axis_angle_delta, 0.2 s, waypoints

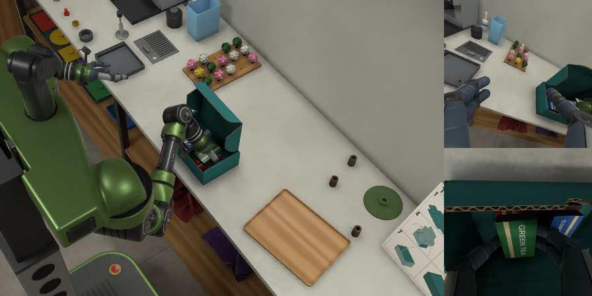R 551 73 43, 36 10 -93, -11 99 6, 51, tips 0 -34 145, 12 34 146, -12 34 147. L 408 421 225, 88 -7 -46, 11 -93 35, 92, tips 0 55 145, 12 -54 147, -12 -54 146. Base. Camera -167 -820 1679, 38 44 -81, 80 -60 5

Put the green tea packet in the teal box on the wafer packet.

right position: -0.1 0.0 -0.3; rotation: 0.17 0.86 -0.48 0.3; gripper: 3.6; thumb: 0.0 0.8 -0.1; index: 0.0 -0.8 -0.1; middle: 0.0 -0.7 -0.1
left position: 0.0 0.0 0.0; rotation: -0.04 -0.99 -0.15 0.1; gripper: 9.2; thumb: 0.0 0.0 0.0; index: 0.0 0.0 0.0; middle: 0.0 0.0 0.0
base: 0.0 0.0 0.0
